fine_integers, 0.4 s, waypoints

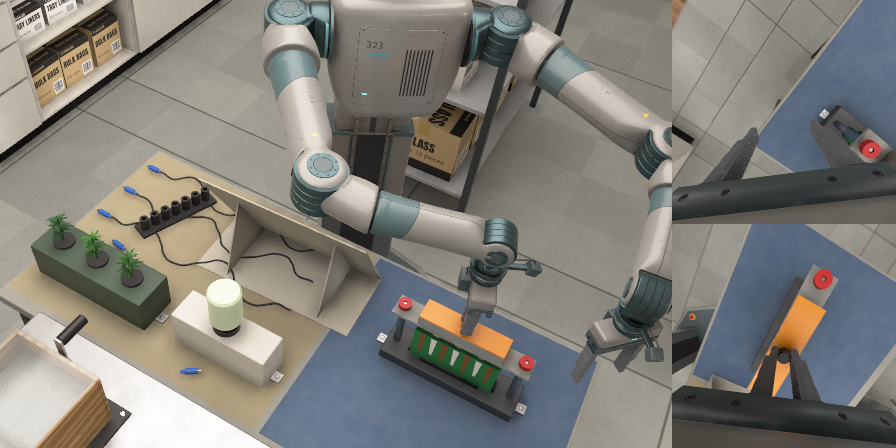R 615 132 200, 0 0 -100, 97 -23 0, 21. L 707 396 168, 0 0 -100, 23 -97 0, 90. Base. Camera 1429 -275 1414, -66 9 -74, 6 100 7
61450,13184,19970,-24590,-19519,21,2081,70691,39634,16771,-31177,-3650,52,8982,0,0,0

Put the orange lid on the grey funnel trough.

61476,13205,19929,-24596,-19526,45,3381,70690,39620,16782,-31172,-3650,52,8982,-4,-4,4
